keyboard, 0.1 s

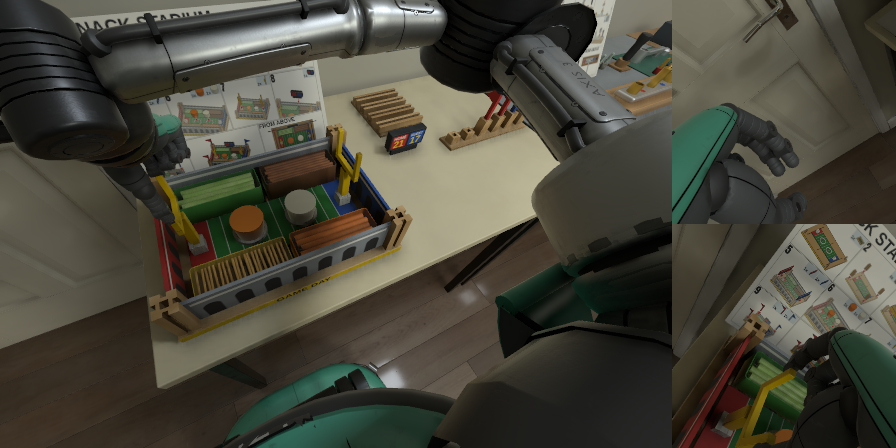R -210 287 237, 0 100 1, -44 0 90, 45, tips 15 7 125, 15 88 125, 6 45 63, -10 43 56, -22 42 51. L -526 169 43, 2 100 -1, 43 -2 -90, 22, tips 15 -28 124, 24 -65 126, 6 -65 126, -10 -40 66, -21 -39 59. Base. Head -26 48. Camera 461, 5 82 56, 100 -7 0

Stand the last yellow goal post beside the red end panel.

R> x15
